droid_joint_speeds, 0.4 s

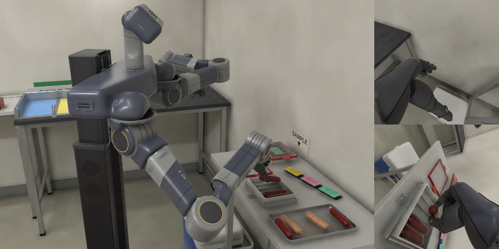R joints 29 60 -74 97 77 -63 -66, 466 43 75, 46 20 -86, -39 92 0, 9, tips 15 29 124, 15 63 125, 7 45 63, -10 43 56, -22 42 51. L joints 53 100 86 92 -61 -111 -57, 165 626 201, 45 -30 -84, -37 -92 13, 96, tips 15 12 123, 21 -106 124, 4 -106 125, -13 -107 122, -28 -104 102. Torso joints 521. Base. Camera 361 -1078 694, -14 92 -36, 99 14 -1

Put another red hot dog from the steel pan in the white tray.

[-0.08, 0.03, 0.00, -0.10, 0.01, -0.04, 0.08, 1.00, 0.000, 0.000, 0.000, 0.000, 0.000, 0.000, 0.000, 0.000, 0.000, 0.000, 0.000, 0.000, 0.000, 0.000, 0.000, 0.00, 0.00, 0.00, 0.00, 0.00, 0.00, 0.00, 0.00, 0.000, 0.000, 0.000, 0.000, 0.000, 0.000, 0.000, 0.000, 0.000, 0.000, 0.000, 0.000, 0.000, 0.000, 0.000, 0.000, 0.000, 0.000, 0.000]
